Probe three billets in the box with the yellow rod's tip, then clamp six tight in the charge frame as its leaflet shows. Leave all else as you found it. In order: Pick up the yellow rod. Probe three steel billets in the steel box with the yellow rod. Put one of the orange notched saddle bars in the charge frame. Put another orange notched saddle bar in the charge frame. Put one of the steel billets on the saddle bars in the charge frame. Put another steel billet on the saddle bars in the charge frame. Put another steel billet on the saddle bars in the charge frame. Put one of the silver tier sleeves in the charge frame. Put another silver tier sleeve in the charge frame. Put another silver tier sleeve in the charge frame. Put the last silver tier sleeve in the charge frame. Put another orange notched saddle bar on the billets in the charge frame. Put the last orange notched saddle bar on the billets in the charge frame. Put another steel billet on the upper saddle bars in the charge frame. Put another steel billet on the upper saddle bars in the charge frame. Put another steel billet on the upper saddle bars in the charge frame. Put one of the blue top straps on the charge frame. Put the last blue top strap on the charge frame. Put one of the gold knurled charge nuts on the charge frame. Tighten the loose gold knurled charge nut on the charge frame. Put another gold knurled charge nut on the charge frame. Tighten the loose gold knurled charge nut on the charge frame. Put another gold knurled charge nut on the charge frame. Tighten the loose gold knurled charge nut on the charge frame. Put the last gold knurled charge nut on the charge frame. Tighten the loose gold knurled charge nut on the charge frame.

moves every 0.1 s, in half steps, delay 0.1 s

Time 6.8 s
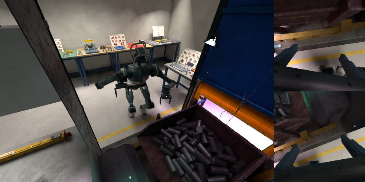C536 R465667464514588455404500472110e395659503 L592721495498596474400497497110e630693571

L543418500479530500500
L527418505482532500500
L515422510483534501500
L503422515486536504500
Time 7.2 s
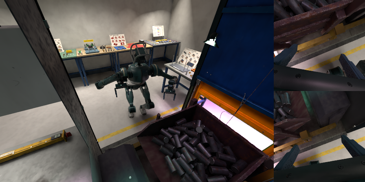C536 R465666464514588455404500472110e395659503 L599704496490591461402498521110e636682580

L492424522489536504500
L481426525492538503500
L472430529493538502500
L464430532496538502500
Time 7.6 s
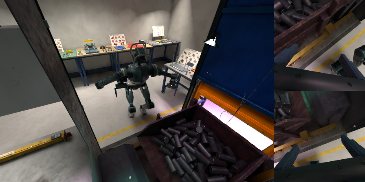C536 R465666464514588455404500472110e395659503 L595688501477588459412499547110e638676582

L460432534497538503500
L460432534497538503500
L461432535496538505500
L460430537496538505500e504474474
